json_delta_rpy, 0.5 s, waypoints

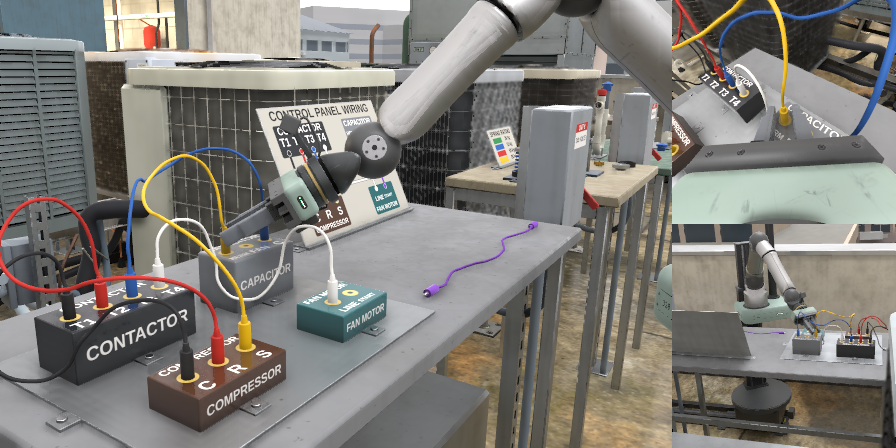R 785 42 107, 86 12 -49, 14 -99 0, 23. Base. Camera 641 851 328, 0 -97 -25, -100 0 1

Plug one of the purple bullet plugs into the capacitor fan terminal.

{"arm": {"position": {"x": -18.2, "y": -3.0, "z": 8.0}, "rotation": {"roll": 0.0, "pitch": 6.2, "yaw": 0.4}}, "base": {"forward": 0.0, "left": -0.1, "turn_left": 0.0}}
